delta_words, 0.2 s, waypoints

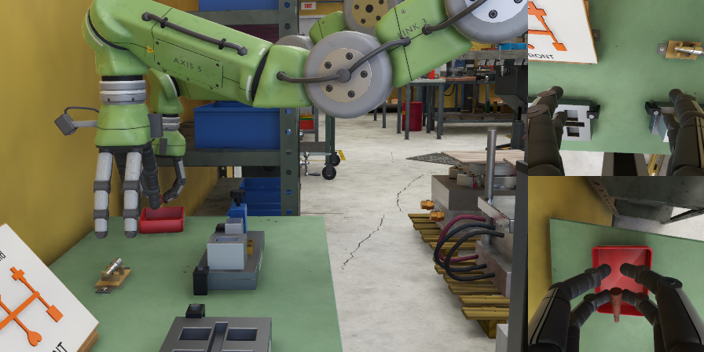R -232 288 1341, -12 99 6, 99 12 12, 10, tips 18 -13 146, 18 13 147, -18 13 144, -18 -13 144. L -184 201 822, 0 100 0, 3 0 100, 126, tips 18 74 147, 18 -74 147, -18 -74 147, -18 74 147. Base. Camera 353, 0 18 98, 100 2 0

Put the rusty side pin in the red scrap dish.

R right 1 down 22 away 1 close 1t500500500i500500500m500463475r500536477 L right 0 tipaway 0 B500500500
